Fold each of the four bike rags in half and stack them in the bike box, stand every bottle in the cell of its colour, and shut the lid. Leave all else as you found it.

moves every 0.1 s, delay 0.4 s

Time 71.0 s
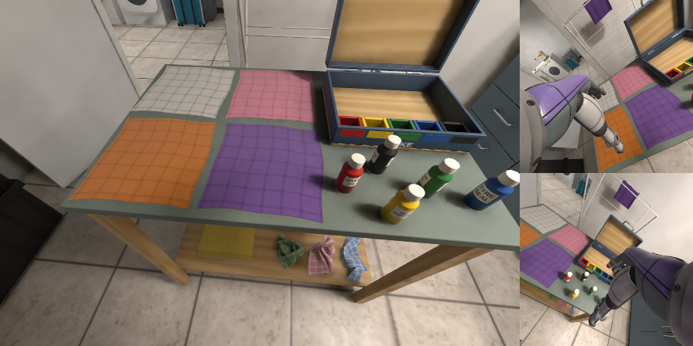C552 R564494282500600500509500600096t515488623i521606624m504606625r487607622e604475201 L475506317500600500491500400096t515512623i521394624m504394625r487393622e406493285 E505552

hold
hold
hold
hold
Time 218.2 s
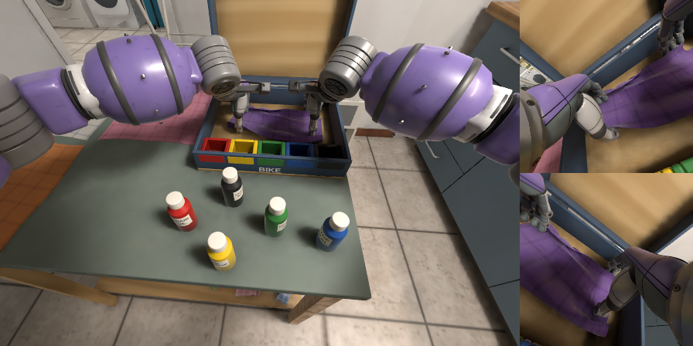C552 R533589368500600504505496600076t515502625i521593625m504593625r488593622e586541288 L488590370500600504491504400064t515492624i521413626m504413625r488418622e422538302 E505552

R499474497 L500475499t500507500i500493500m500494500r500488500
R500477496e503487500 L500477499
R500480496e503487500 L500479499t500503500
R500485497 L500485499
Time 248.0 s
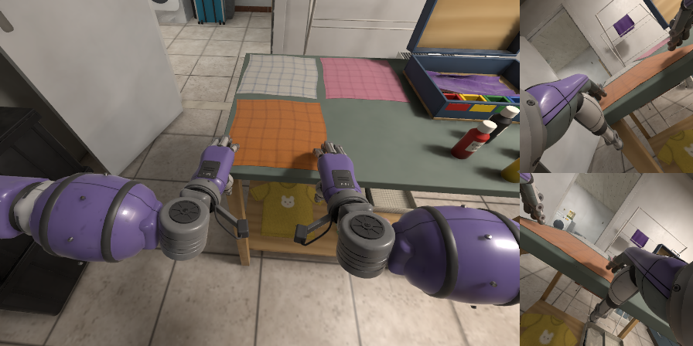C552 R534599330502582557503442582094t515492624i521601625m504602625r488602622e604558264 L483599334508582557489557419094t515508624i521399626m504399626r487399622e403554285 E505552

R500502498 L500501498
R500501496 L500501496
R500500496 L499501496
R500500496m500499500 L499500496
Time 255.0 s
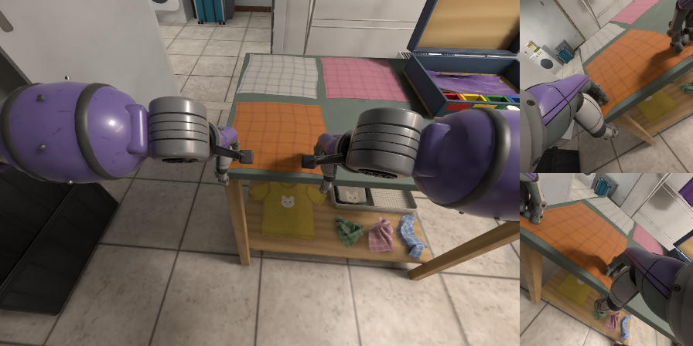C552 R533592325500600501503499600058t515512624i521582626m504588625r487582622e604543273 L483592329501600500486500401057t515489625i521417626m504417625r487417622e404539291 E505552

R500501496 L500501496
R500501496 L500501496m499503499
R500501496 L499501496e500497500
R500501496 L499501496
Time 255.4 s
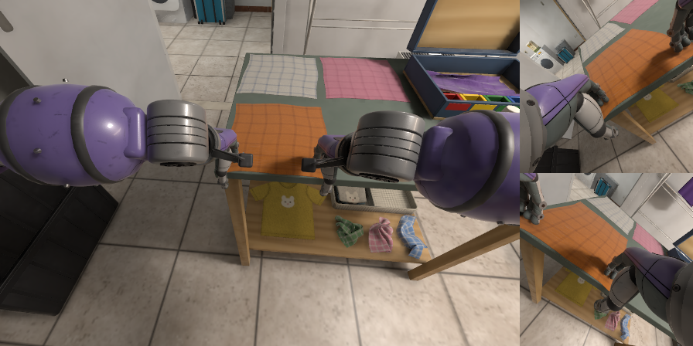C552 R533592324500600501503499600057t515511624i521583626m504583625r487583622e604543272 L483592328501600500486500401056t515489625i521417626m505418626r487417622e404539291 E505552

R500501496 L499500497i500501500m500502500
L500500498
Lm500499501
R500501499m500498500 Li500502500m500499500
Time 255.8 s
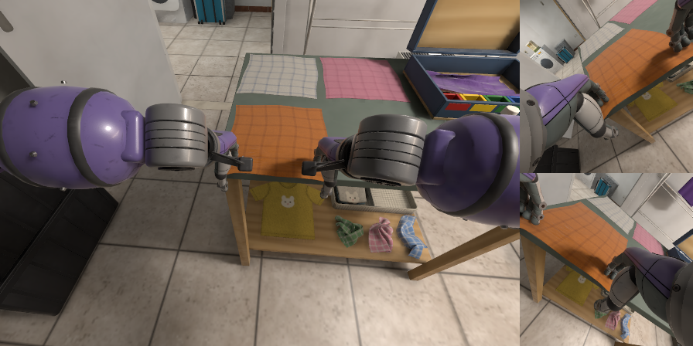C552 R533592322500600500503500600056t515511624i521583626m504582625r487583622e604544272 L483592326501600500486500401056t515489625i521416626m504419625r487417622e404539291 E505552

Lm500499500
Rm500498499 Lm500498500
R500501498 L500501499
R499501497 L500501497m500498501
R499501496m500499500 L500501496m500498501
R500501496i500499500 L500501496i500502499
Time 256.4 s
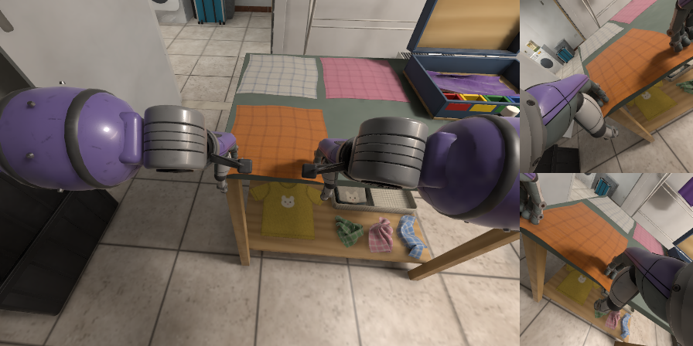C552 R533592321500600500503500600057t515511624i521583626m504582625r487583622e604544272 L483592325501600500486500401055t515489625i521417626m504419625r487417622e403539291 E505552

R500501496i500498500 L499501495i500501500m501500500
R500501495 L499501495i500499500
R500501495 L500501495
R500501496 L500501495m500503500
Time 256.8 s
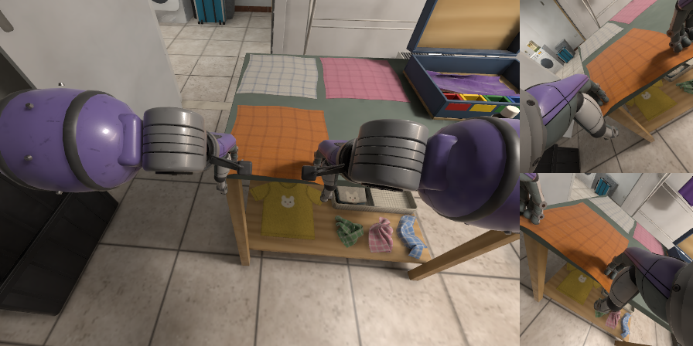C552 R533592320500600500503500600057t515511624i521584626m504582625r487583622e604544272 L483592325501600500486500401057t515489625i521417626m504416626r487417622e403539291 E505552

R500501496 L500501496m500504499
R500501496i500498500m501498501 L500501496m500505499
R500501497
Lm500503500
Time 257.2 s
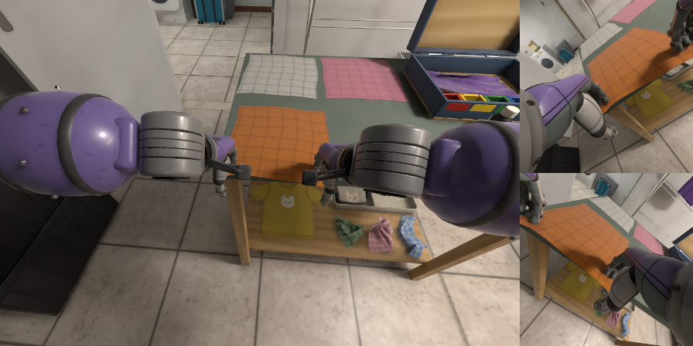C552 R533592318500600500503500600057t515511624i521583626m504583625r487583622e605544271 L482592323501600500486501401058t515489625i521418625m504414626r487417622e403539290 E505552

Ri500501500
Rm500496500 Li500502500
hold
L500500500
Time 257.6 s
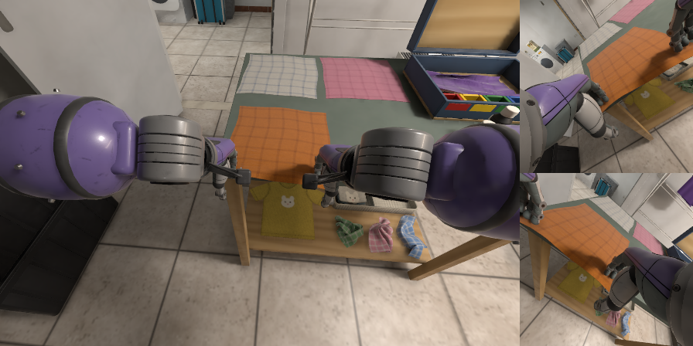C552 R533592317500600501503499600057t515511624i521582626m504584626r487583622e605544271 L482592321501600500486500401057t515489625i521416625m504418625r487417622e403539290 E505552

Rm500495499 L500498501i500502500m500500501
L500496503i500502500
L501496509m500499500
L501499513i500499500
L501502510i500499500m500499500
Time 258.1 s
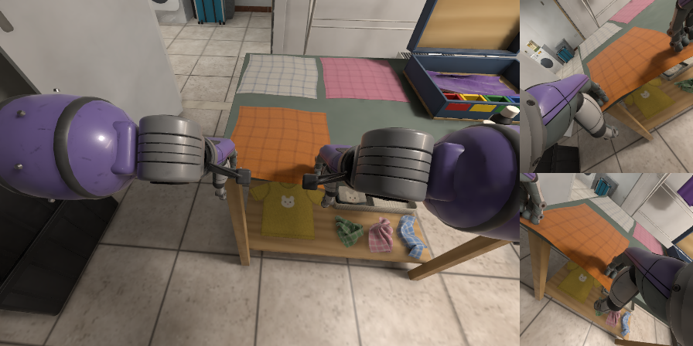C552 R533592317500600501503499600058t515511624i521583626m504584626r487583622e605544271 L482592321501600500486500401056t515489625i521416625m504418625r487417622e403539290 E505552

Rm499496500 L500503504
L500502501
L500502500
L500502499
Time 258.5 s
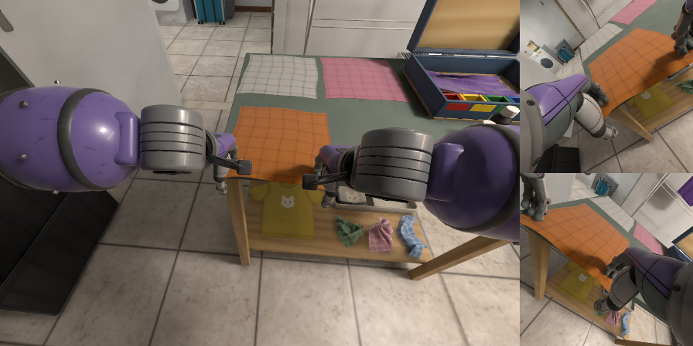C552 R533592317500600500503500600057t515511624i521583626m504583625r487583622e605544271 L483591325501600500486500401056t515489625i521418625m504418625r487417622e403539291 E505552

L500501497
L500501496
Rm500497500 L499501496
L499501496
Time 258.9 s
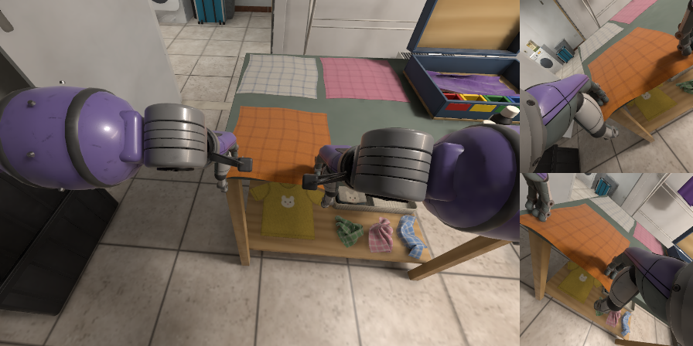C552 R532592317500600500503500600057t515511624i521583626m504583625r487583622e605544271 L483592326501600500486500401056t515489625i521417625m504417626r487417622e404539291 E505552

L500501496m500502499
L500501495
L500501495m499503499
L500500496m499503500
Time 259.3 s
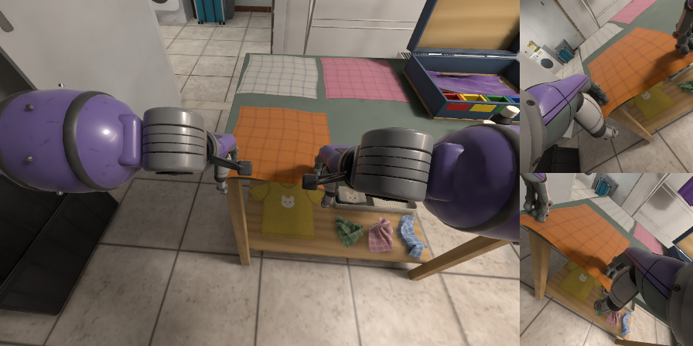C552 R532592317500600500503500600057t515511624i521583626m504583625r487583622e605544271 L483592325501600500486500401057t515489625i521417625m504415626r487417622e403539290 E505552

L500500497
L500500498m500502500
Rm501497500
hold
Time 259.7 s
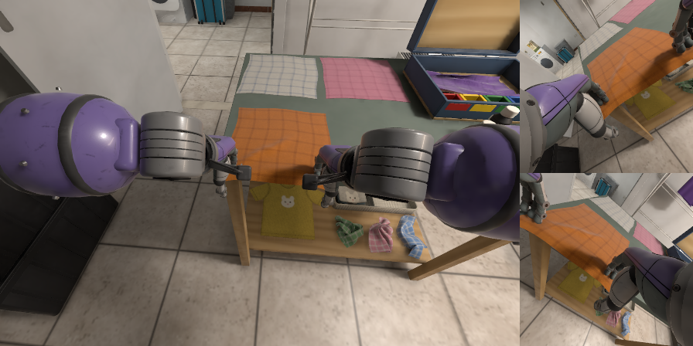C552 R532592317500600500503500600057t515511624i521583626m504583625r487583622e605544271 L482592323501600500486500401057t515489625i521417625m504416625r487417622e403540290 E505552

hold
Rm500498500 Lm501500501
R499500500501500500500 L500500500502500500500
R499499500504500500500 L500499499505500500500e500498500
R499499500508500500500 L501499499508500499500m500499500
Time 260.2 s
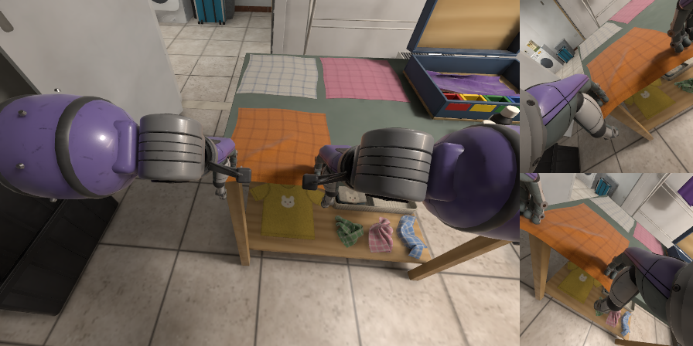C552 R533592317500600500503500600057t515511624i521583626m504583625r487583622e605544271 L482592322501600500486500401056t515489625i521417625m503418625r487417622e403540290 E505552

R500500500511500499500m500501500 L501499500511500499500
R500501500514500499500m500502500e502507495 L500501499514500498500
R500502501515500500500 L500503500515500498500
R500503501516500500500 L500504500516500498500
R500504500517500500500 L500504500517500498500
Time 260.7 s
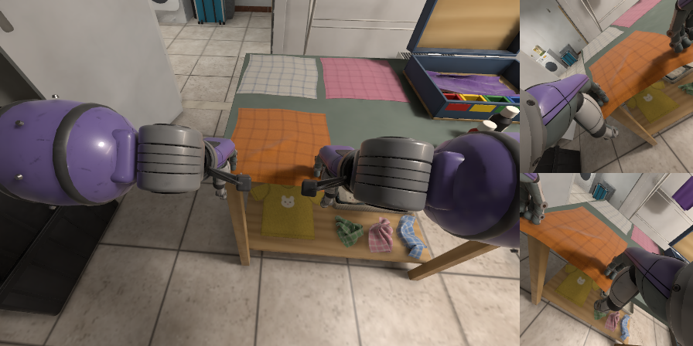C552 R532592317500600507503493600056t515511624i521583626m504581625r487583622e605546270 L483592322501600507486507401056t515489625i521417625m504418626r487417622e403540290 E505552

R500504501517501499500 L500504501517500498500
R500503502517501499500e499512494 L500503502516500497500e500512495
R500502503517500500500 L500502504516500497500
R501501504516500500500 L501501504516500498500
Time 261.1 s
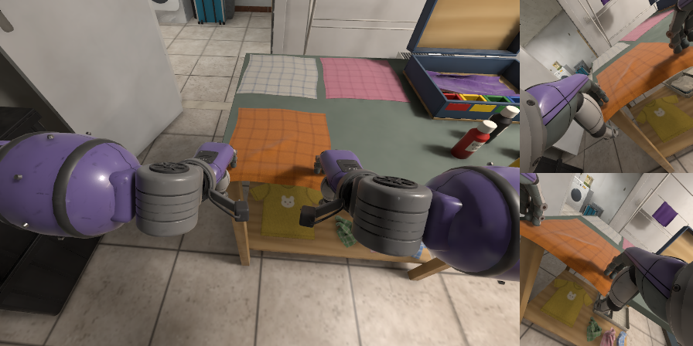C552 R532593318501596528503472596057t515511624i521583626m504583625r487583622e606549267 L483593323504596528487528405057t515489625i521417625m504417626r487417622e402545288 E505552

R501501505515500499500 L501501504515500498500
R500500504514500499500 L500500504514500498500
R500500503511500500500 L500501504511500499500
R500500502509499500500 L500501502508500499500
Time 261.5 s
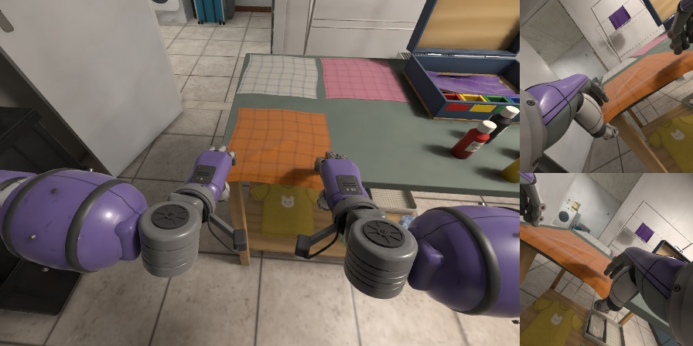C552 R532594320502586551504449586057t515511624i521583626m504583625r487583622e605555264 L483594324507586550488551415057t515489625i521417625m504417626r487417622e402551285 E505552

R500500502e499501501 L500500501505500499500
R500501501502500500500e499499503
L500500501501500500500
hold
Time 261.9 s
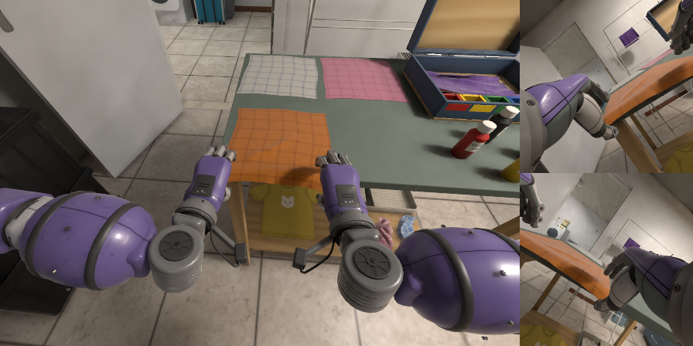C552 R533594322503574567503433574057t515511624i521583626m504583625r487583622e605560262 L483594327509574567490567427057t515489625i521417625m504417626r487417622e403556283 E505552

hold
Lt499506501i501505501m500505501r499506500
Li502503501m499503501r497503501
Lt498507501i502503501m499504501r498503501
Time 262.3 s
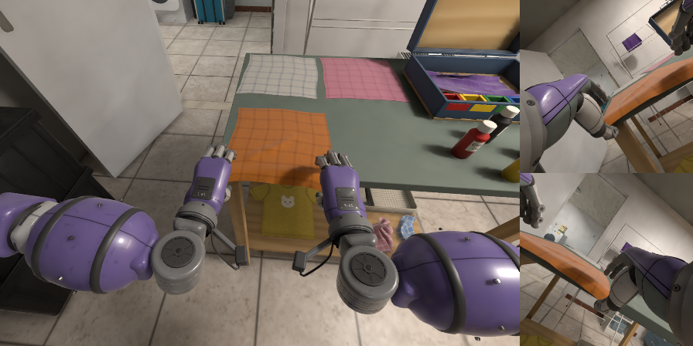C552 R533593323502571571502429571057t515511624i521583626m504583625r487583622e604560262 L483593327510571570490571430057t515489625i521417625m504417626r487417622e403557283 E505552

Lt498508500i501503501m499504501r499503501
Lt498509499r500504501
Lt499510498i500503501m500504501r500504501
Li500503501m500504501r500505500
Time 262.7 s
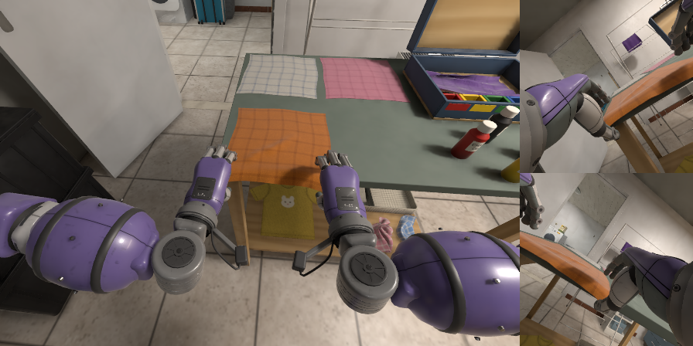C552 R533593323502571571503429571057t515511624i521583626m504583625r487583622e604560262 L483593327510571570490571430059t514494626i522420626m504421626r485420622e403557283 E505552

Li500504500m500504500r501505500
Li499505500m500505500r501505500
Li499506499m500505499r501505500
Li499505500m500505500r501505500
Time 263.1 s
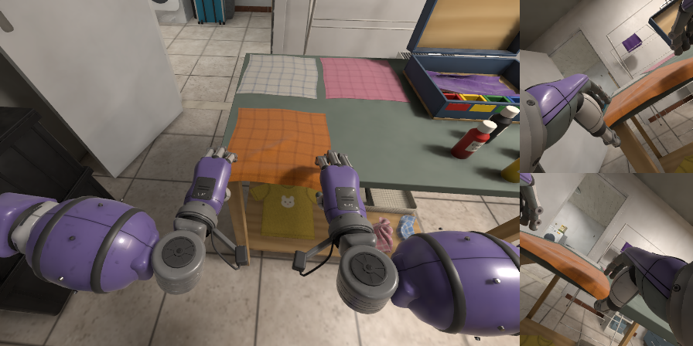C552 R533593323502571571503429571057t515511624i521583626m504583625r487583622e604560262 L483593327510571570490571430066t512505625i523423627m503425628r485424624e403557283 E505552

Li500505499m501505499r501506499
Rt499491500i500493500m500495500r500494500 Li500505500m501505499r501506499
Rt499495501i501497501m499497501r498496501 Li500505499m501506499r500506499
Rt499495501i502497501m499497501 Li500504500m500505499r500505499
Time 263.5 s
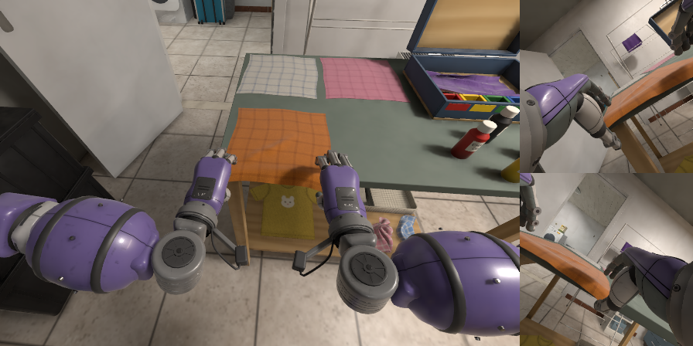C552 R533593323502571571503429571057t515511624i521583626m504583625r487583622e604560262 L483593327510571570490571430062t512507624i522429627m503431627r486431623e403557283 E505552

Rt499496501i501497501m499496501r498497501 Li499505499m500505499r500505499
Rt499494500m500496501r499496501 Li499505499m500505499
Rt499492499r500496501 Li499505499
Rt499492499i500497501m500496501r500496501 Li500504499
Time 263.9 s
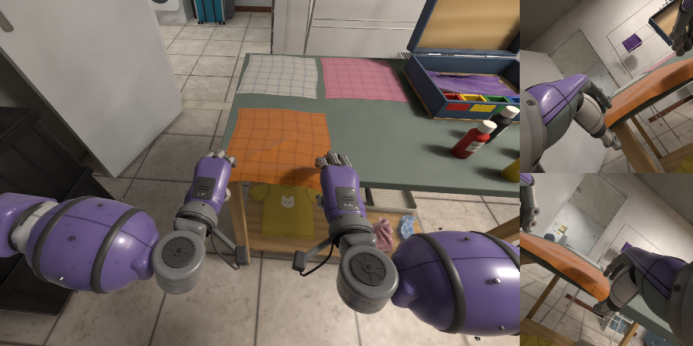C552 R533593323502571571503429571059t514505625i521579626m504580626r486579622e604560262 L483593327510571570490571430056t512507624i522435627m504438626r487438622e403557283 E505552

Ri500497501r501495500
Ri500497501m500496501r501494500
Rt500499500i500494500m500495501r501494499
Ri500493500m500495500r501494499
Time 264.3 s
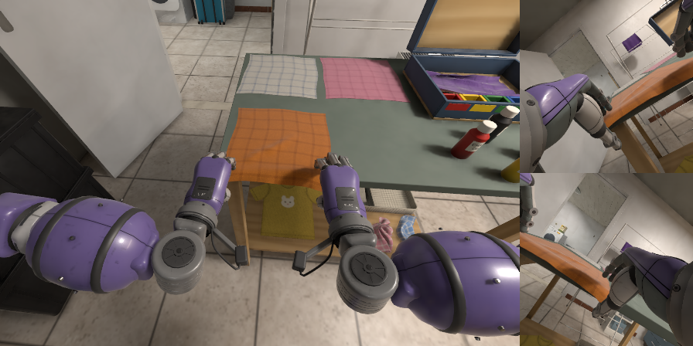C552 R533593323502571571503429571063t513498625i522576627m503576627r485575623e604560262 L483593327510571570490571430050t512507624i521441626m504443625r487442622e403557283 E505552

Ri499493499m500494499r501494499
Ri499493499m500494499r500495500
Ri499492499m500494499r500495500
R500500500501500500500i500494499m500494499r500495499 L500500500501500500500
